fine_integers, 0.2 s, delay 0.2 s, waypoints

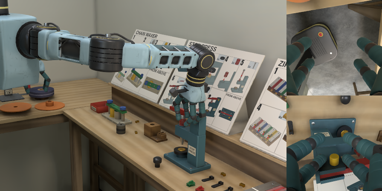R 375 -563 986, 8 25 -97, 22 94 26, 24, tips 18 -20 131, 19 20 131, -19 20 131, -19 -20 131. L 347 264 940, 1 0 -100, 91 -42 0, 62, tips 19 39 131, 19 -39 131, -19 -39 131, -19 40 131. Base. Camera -691 -1350 1432, 71 65 -27, 68 -73 1
37542,-56301,98598,3577,30435,3981,2369,1823,-1999,13075,1857,1990,13102,-1857,2006,13101,-1857,-2022,13077,34673,26395,93968,26426,16979,94,6246,1861,3939,13094,1857,-3927,13088,-1857,-3942,13094,-1857,3951,13103,0,0,0

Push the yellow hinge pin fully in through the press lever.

36802,-56163,98702,3602,30537,4071,2448,1820,-1997,13073,1857,2037,13094,-1857,2002,13092,-1857,-2235,13100,34701,26421,93953,26425,16980,86,6286,1860,3911,13111,1857,-3936,13078,-1857,-3956,13089,-1857,3951,13096,-14,65,6
